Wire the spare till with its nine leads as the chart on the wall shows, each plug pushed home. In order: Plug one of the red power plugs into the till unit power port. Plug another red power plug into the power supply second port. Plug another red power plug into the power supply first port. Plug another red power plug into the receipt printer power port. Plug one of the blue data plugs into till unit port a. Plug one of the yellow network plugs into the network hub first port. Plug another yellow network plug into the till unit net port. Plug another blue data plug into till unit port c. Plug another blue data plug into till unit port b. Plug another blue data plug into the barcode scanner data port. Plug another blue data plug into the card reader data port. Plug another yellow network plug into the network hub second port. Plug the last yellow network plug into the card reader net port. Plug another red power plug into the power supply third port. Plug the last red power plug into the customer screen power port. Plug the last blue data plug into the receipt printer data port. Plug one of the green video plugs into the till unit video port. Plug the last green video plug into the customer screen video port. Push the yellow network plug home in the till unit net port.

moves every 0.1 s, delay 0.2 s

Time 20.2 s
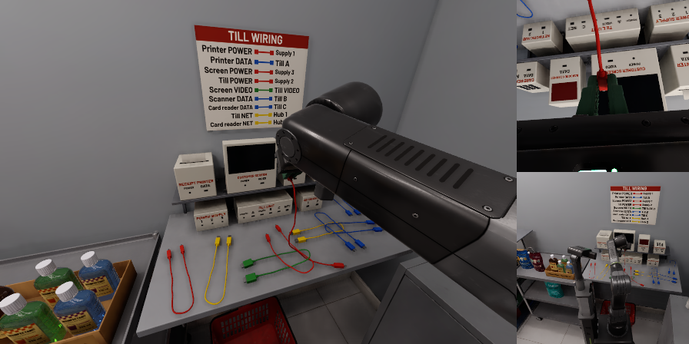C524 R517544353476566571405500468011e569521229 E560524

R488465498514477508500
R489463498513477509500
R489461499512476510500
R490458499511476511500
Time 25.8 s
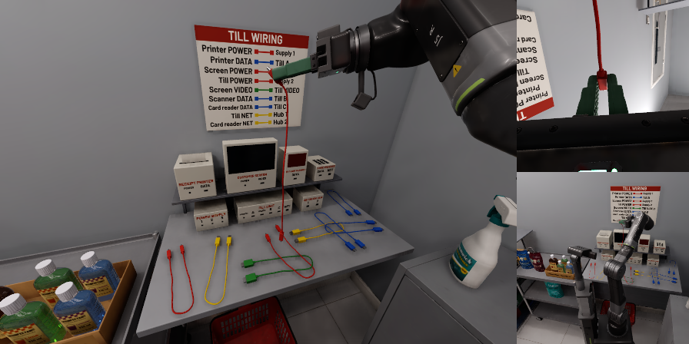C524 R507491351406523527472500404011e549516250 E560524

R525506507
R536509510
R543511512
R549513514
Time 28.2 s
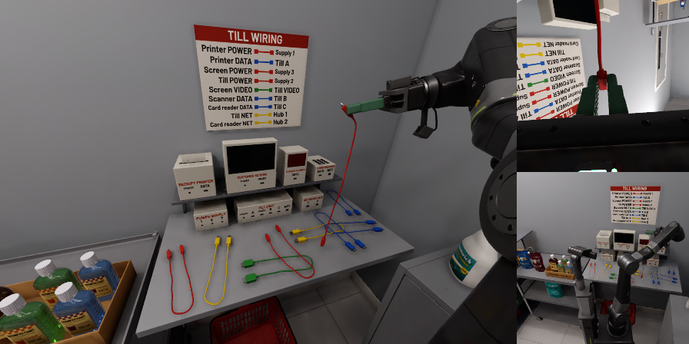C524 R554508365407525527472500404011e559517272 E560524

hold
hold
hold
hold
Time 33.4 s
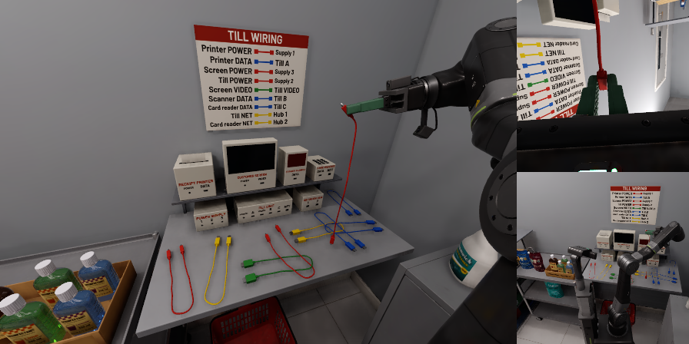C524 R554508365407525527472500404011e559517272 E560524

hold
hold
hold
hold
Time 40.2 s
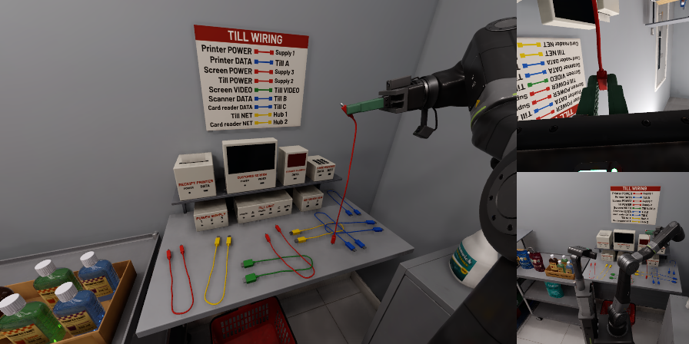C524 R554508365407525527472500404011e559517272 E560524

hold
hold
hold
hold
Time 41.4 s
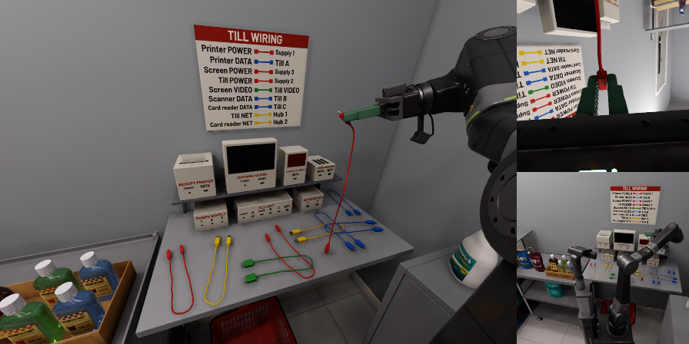C524 R553515365408529527472500404011e559517271 E560524

R463545500495500482500
R460548500494500479500
R459550500493500477500
R458551499493501477500
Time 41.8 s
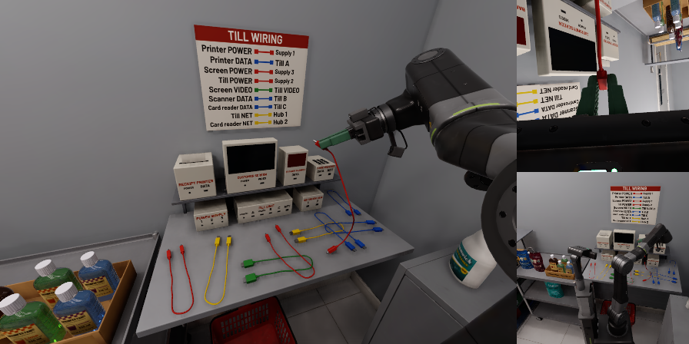C524 R539534366417551524473500404011e553516266 E560524

R459550499494502479500
R459550499494508482500
R460550500494516485500
R463547501496523490500
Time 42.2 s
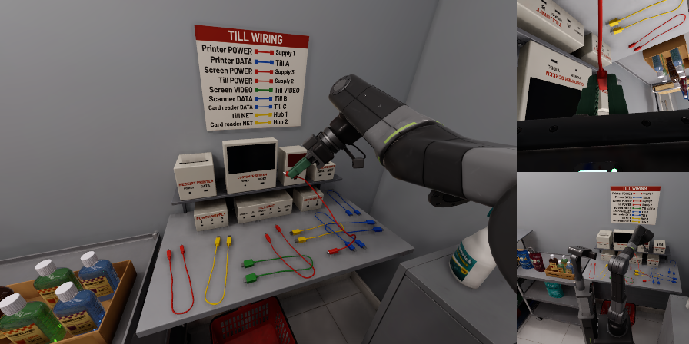C524 R518559366442579519467499405011e549516260 E560524

R467544502498528495500
R470541504499530498500
R473541508500530500500
R476543514500530501500
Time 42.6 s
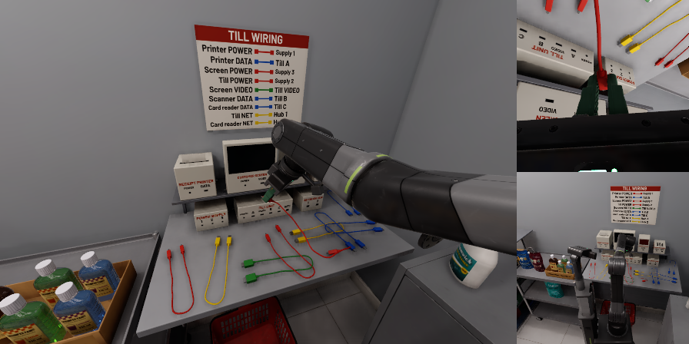C524 R504577366460586532438500421011e549516258 E560524

R478545518500530501500
R480547524500527501500
R483548529501522501500
R488544530500513501500
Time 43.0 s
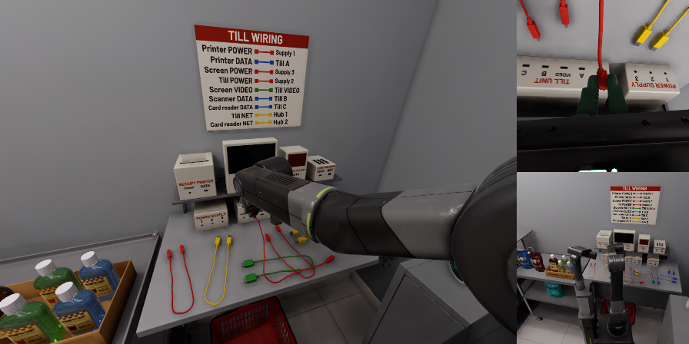C524 R491599375480586547409501459011e541517269 E560524

R492537527500506501500
R496529522
R498521516
R500511508
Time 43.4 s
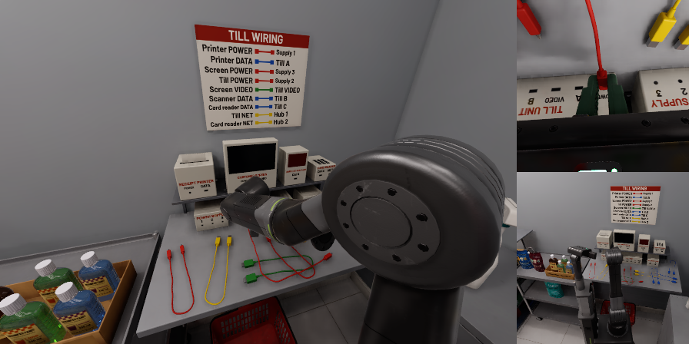C524 R486616386485586549404500471011e529521284 E560524

R502503502
hold
hold
hold
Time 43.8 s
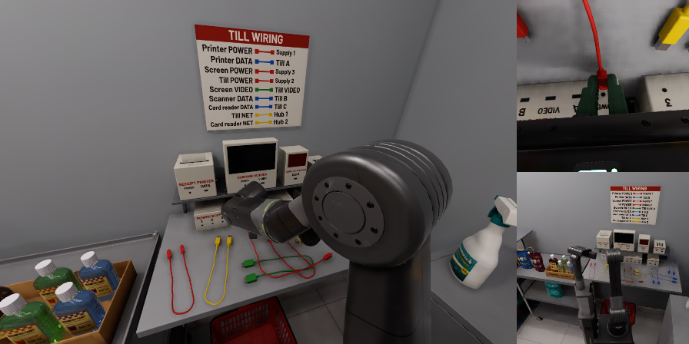C524 R486619388485586550404500471011e528522287 E560524

hold
R501499500
hold
R502499500
hold
R501499500
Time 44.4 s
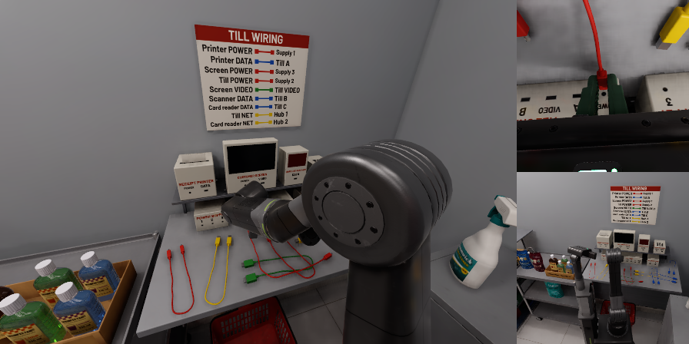C524 R486619388485586550404500471011e528522287 E560524

hold
R500499501
R500499505
R499499508
R498499508
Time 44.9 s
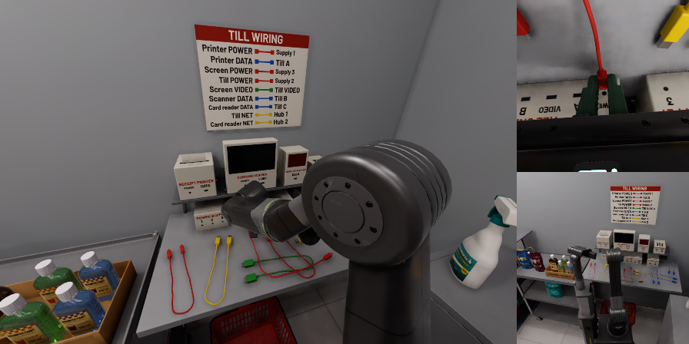C524 R486619389485586550404500471011e527523288 E560524

R499499507
R499499507
R498498508
R498499509
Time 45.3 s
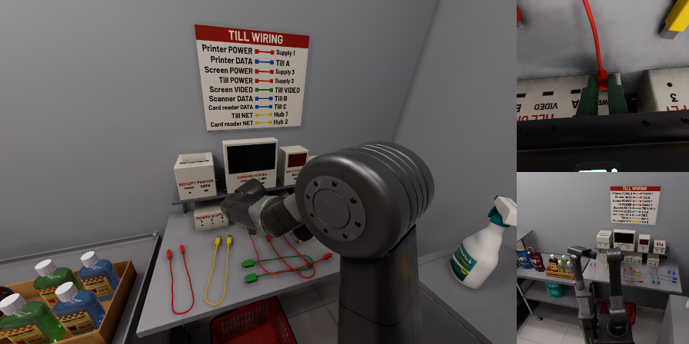C524 R485619392485586549404500471011e526524290 E560524

R498499509
hold
hold
R500498502
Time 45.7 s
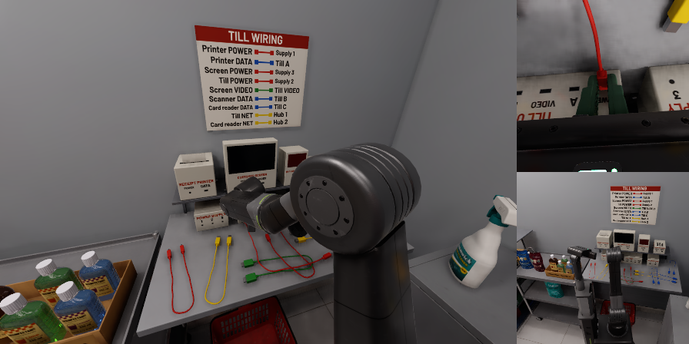C524 R484619394486586548404500471011e525525292 E560524

R501499501
hold
hold
R501499500500500500500
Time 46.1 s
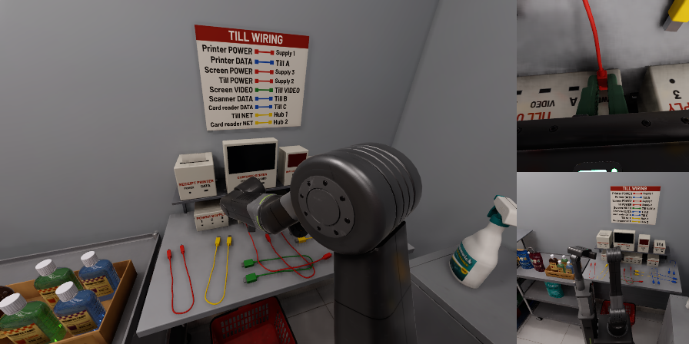C524 R485619394485586549404500471011e526524291 E560524

hold
hold
hold
R501499499
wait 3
R501499499500500500511
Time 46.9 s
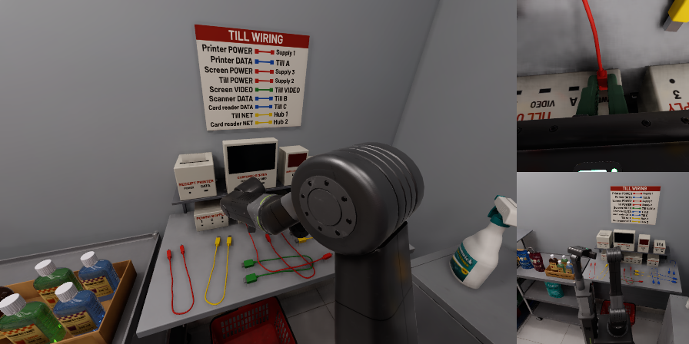C524 R485619394485586549404500471011e526524291 E560524

hold
hold
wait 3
R502498498
R505489488501502500500
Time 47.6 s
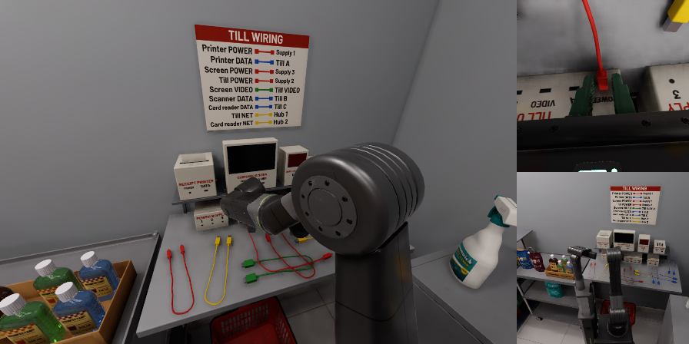C524 R485619394485586549404500471022e526524291 E560524

R511480477501505500500
R525476469500513500500
R537479467500521500500
R544487469500526500500
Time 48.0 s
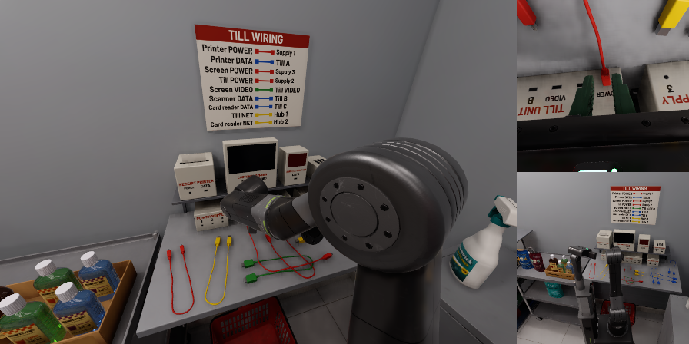C524 R490612385491586551402500481022e532520281 E560524

R546495471499529500500
R545499473499530500500
R544500474500530500500
R544502475500531500500
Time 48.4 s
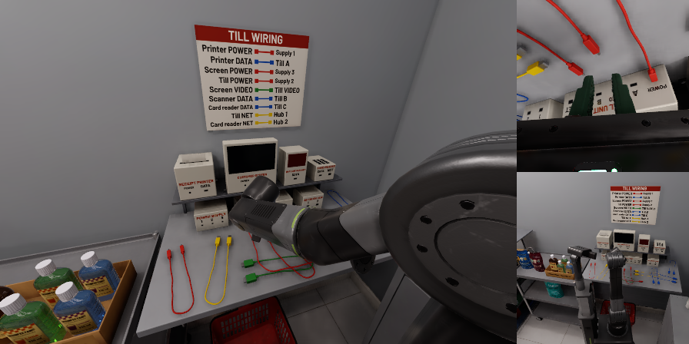C524 R509608372511586550403500523022e539517270 E560524

R545503476499531500500
R546503476499530500500
R548503476499530500500
R550505476499528500500
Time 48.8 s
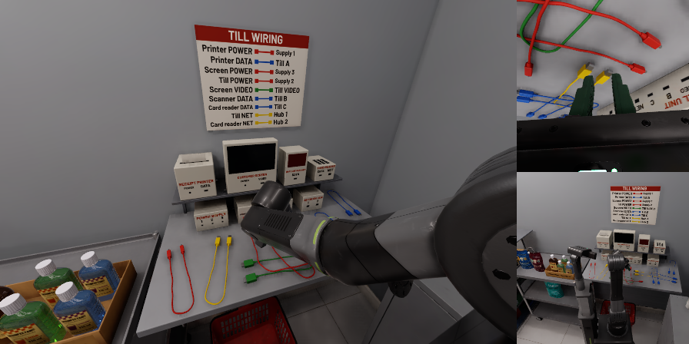C524 R529609362532586539423499564022e544516265 E560524

R548506478499524500500
R539507482500518500500
R527506488500512500500
R514504494
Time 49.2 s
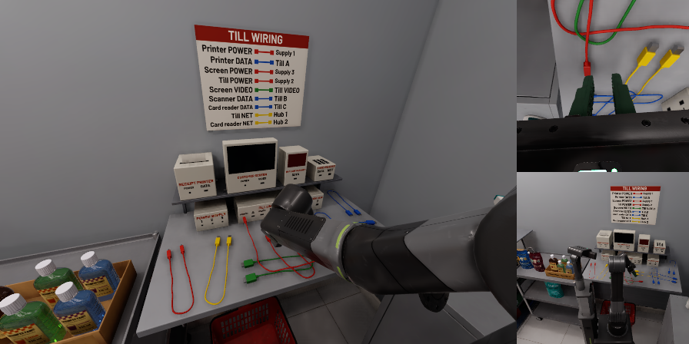C524 R548612353543587526450499587022e547516262 E560524

hold
R501500500
hold
hold
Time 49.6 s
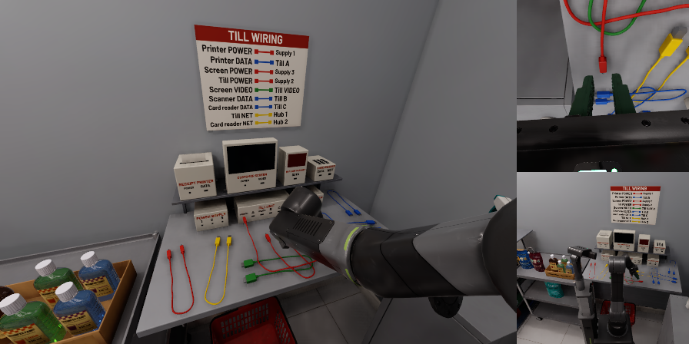C524 R552613352544587523454500589022e547516262 E560524

hold
hold
R500500499
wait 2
R501501500500501500500
R505508502
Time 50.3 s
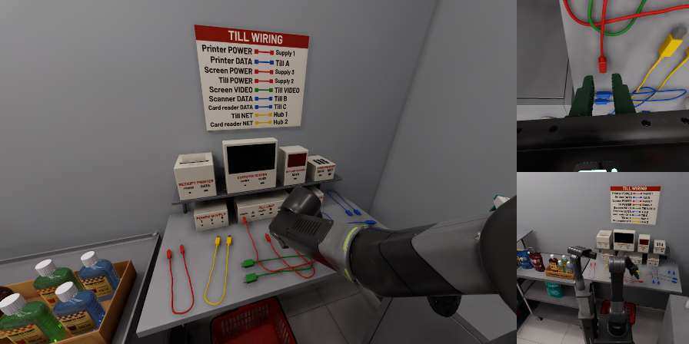C524 R552613352544587523454500589022e547516262 E560524

R510516504500501500500
R512520505500502500500
R512521505500502500500
R510517504500502500500
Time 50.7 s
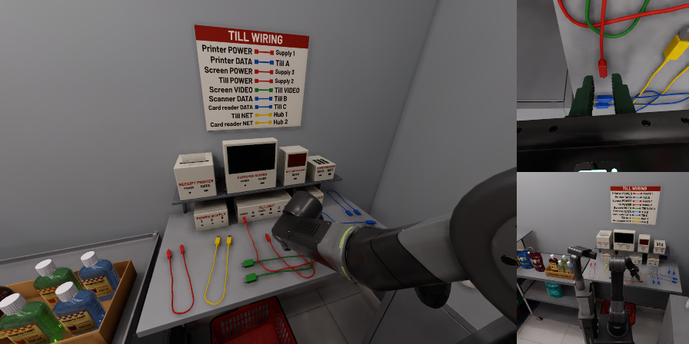C524 R554618353545587522456500590022e546516265 E560524

R507512502
R504506501
R502502500
hold
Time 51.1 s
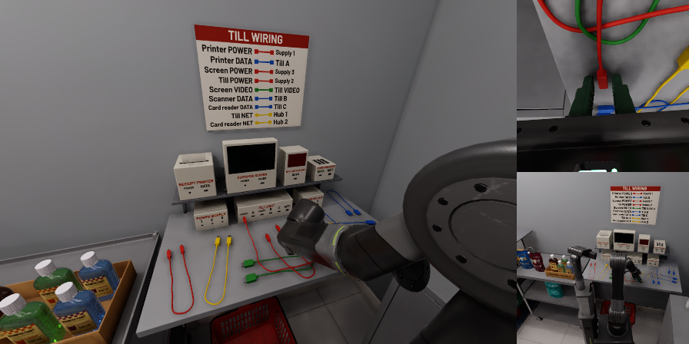C524 R558625355545587521458500591022e544517272 E560524

hold
R500499499500500500478
hold
hold
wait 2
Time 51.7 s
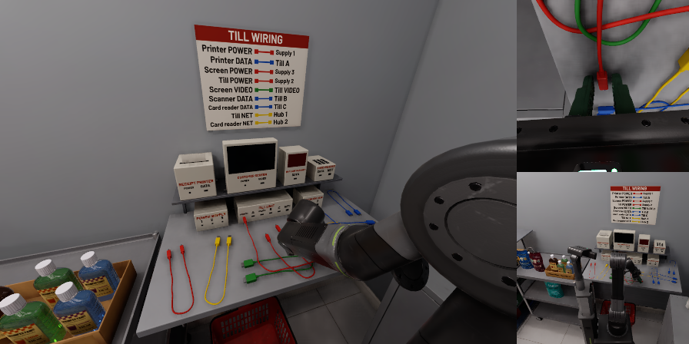C524 R558625355545587521458500591018e544517272 E560524

hold
R501497500
R500485500500499500500
R498471500501497500500
R493459501500493500500
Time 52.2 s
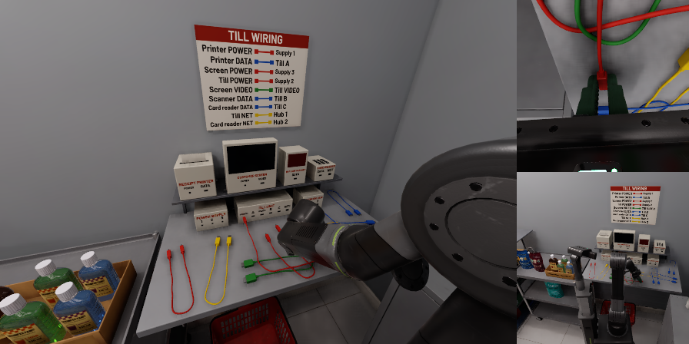C524 R558624355545587521458500591011e544517272 E560524

R487451503500490500500
R480448505500488500500
R475449506500486499500
R470453508500485499500
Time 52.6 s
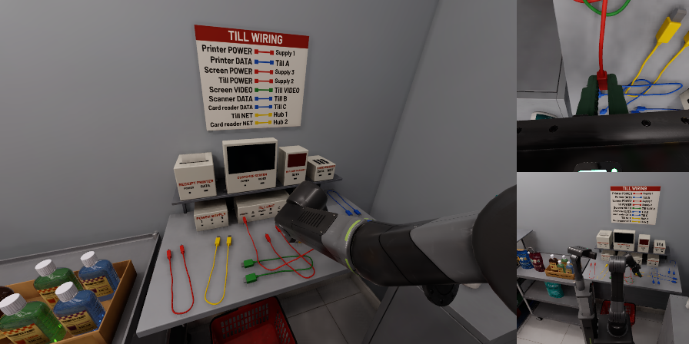C524 R553604356542587527447500585011e549516259 E560524

R466456510500484500500
R461461512500483500500
R457466513500482500500
R452475515500482500500
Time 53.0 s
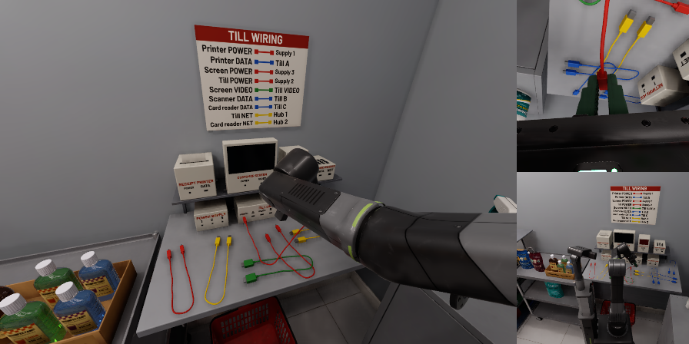C524 R539584360536586536428500570011e550516256 E560524

R449485516501481500500
R447496515501481500500
R446505514501481501500
R447514514501480501500
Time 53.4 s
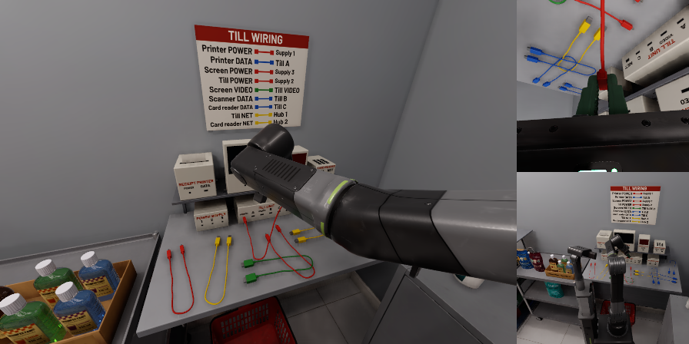C524 R517574367525586545412501547011e546516261 E560524

R449522513500480501500
R452528511500481501500
R454531510501482501500
R456535509501483501500
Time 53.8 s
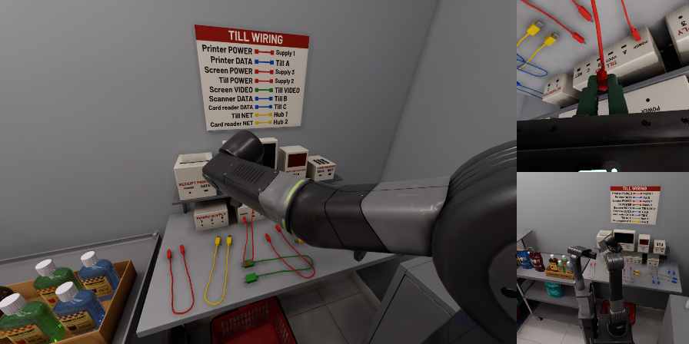C524 R496580372512586550403501523011e540517267 E560524

R457538508500483501500
R460540507500484501500
R462541506501486501500
R465542506501487501500
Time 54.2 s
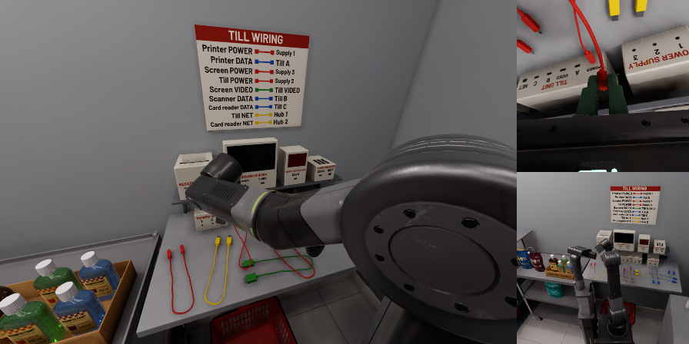C524 R476595376498585552400501496011e530519275 E560524

R469539506500489500500
R477532505500492500500
R485523504500495501500
R494512502
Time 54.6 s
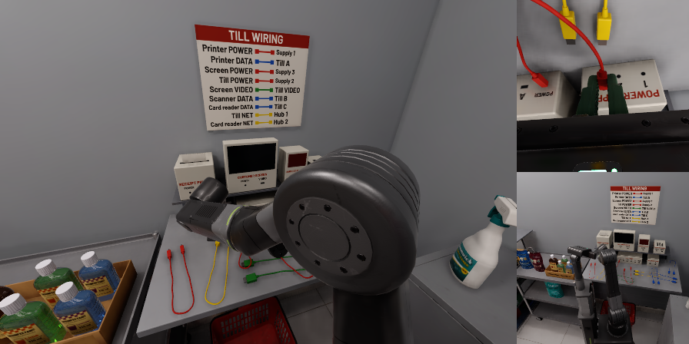C524 R458614379488585551403501475011e516525285 E560524

hold
hold
hold
hold
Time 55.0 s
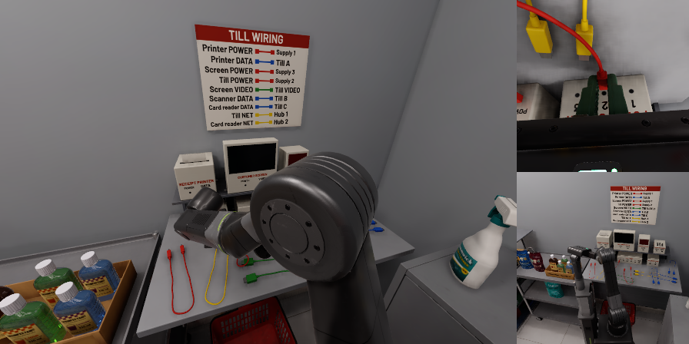C524 R455619380486585550404500472011e515526287 E560524

hold
hold
R502499500
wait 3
R500499502
R499499505
R499499507
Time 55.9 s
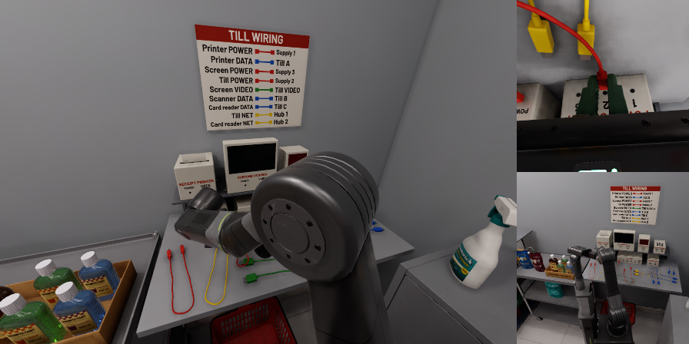C524 R455619380486585551404500472011e514526287 E560524

R499499507
R499499507
R499499508
R499499509
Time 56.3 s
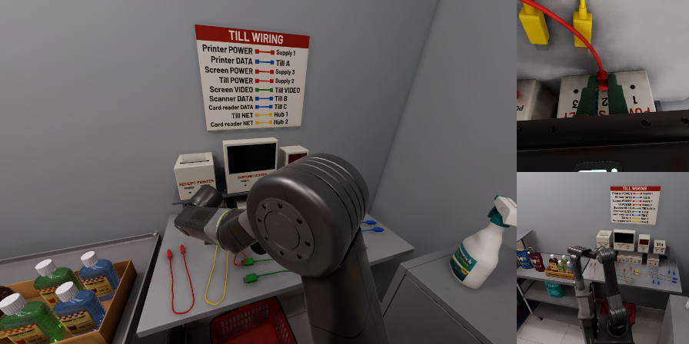C524 R454619383486585550404500472011e513527288 E560524

R498499510
R498499510502499501500
R500499506
R500499504502500501500
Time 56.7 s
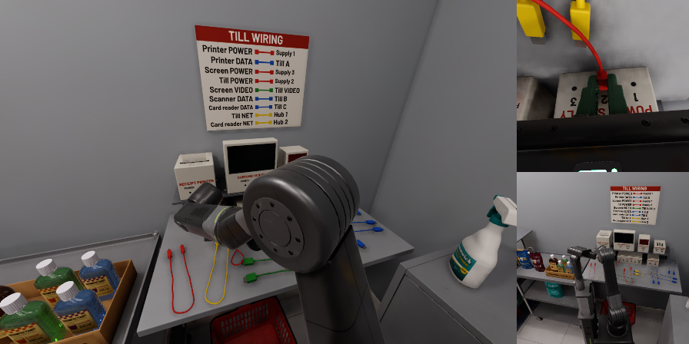C524 R453619385486586549404500472011e512528291 E560524

R500499502
hold
R501499502
hold
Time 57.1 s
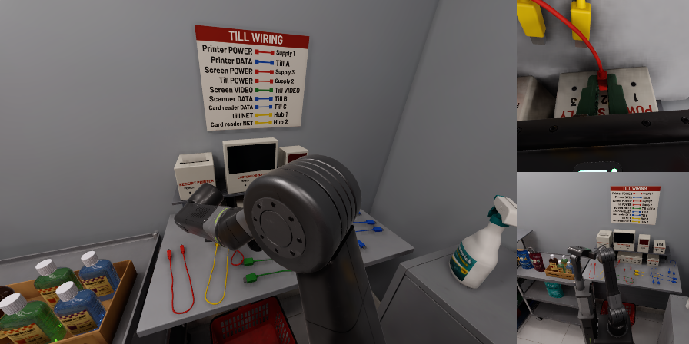C524 R453619385486585550404500472011e512528290 E560524

hold
R501499500500500500500
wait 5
R501499499
hold
R501499499500500500511
hold
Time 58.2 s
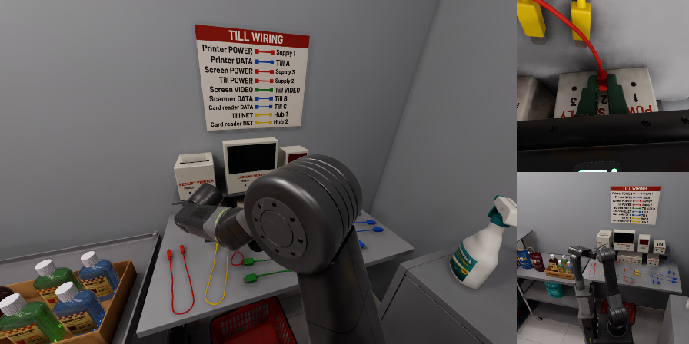C524 R454619384486585550404501472011e513528290 E560524

hold
hold
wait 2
R502498498
R504491490501500501500
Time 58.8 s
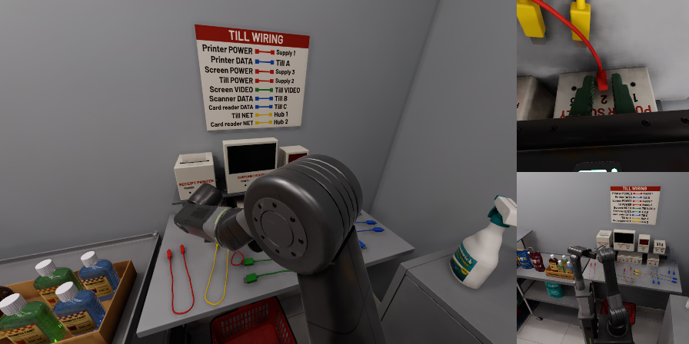C524 R454619384486585550404501472022e513528290 E560524

R509482481
R518475474
R527474474499499500500
R540480481
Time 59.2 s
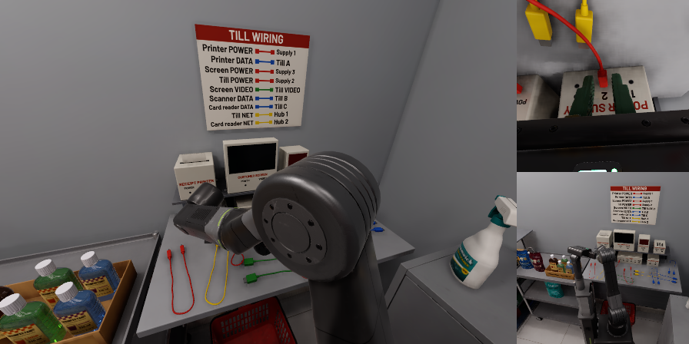C524 R456613378485585551404500472022e519524282 E560524

R550487488
R554494491499499499500
R555498492498499499500
R555502492
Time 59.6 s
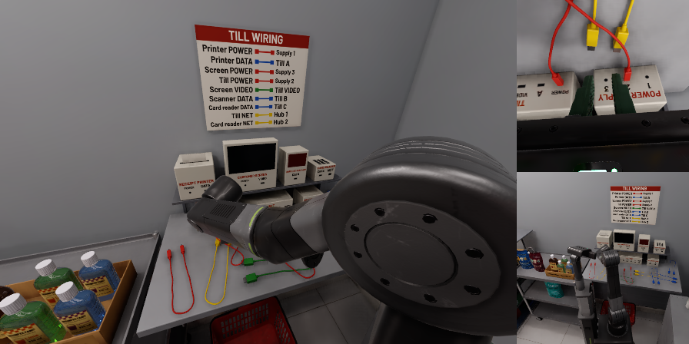C524 R471606371485585550404500471022e530519274 E560524

R554504492499499500500
R550508495
R544511499
R533513502500500499500
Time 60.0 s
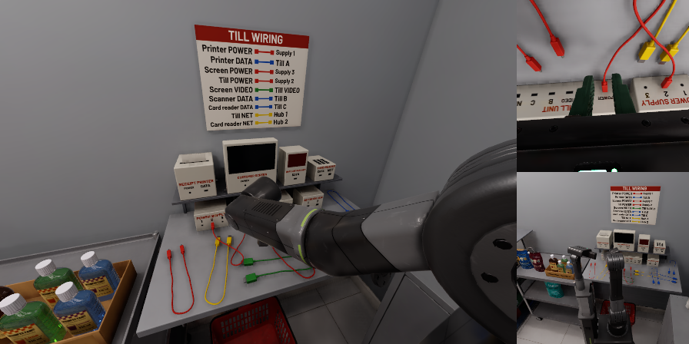C524 R495607368484586548405499469022e542516266 E560524

R521512503
R510507501
R503502500
hold
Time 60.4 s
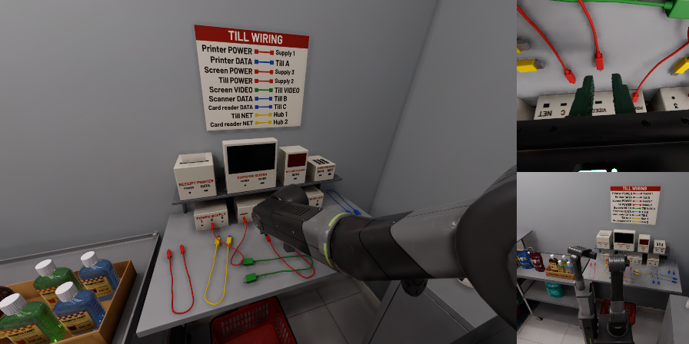C524 R510612369484586548405500468022e545516265 E560524

hold
hold
R501500500
R500508504
R498516508
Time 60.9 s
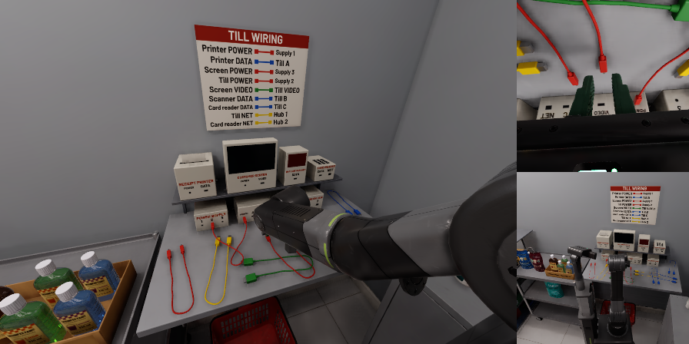C524 R510613369484586548405500469022e545516265 E560524

R497520511
R497520511
R497517509500499500500
R498512506
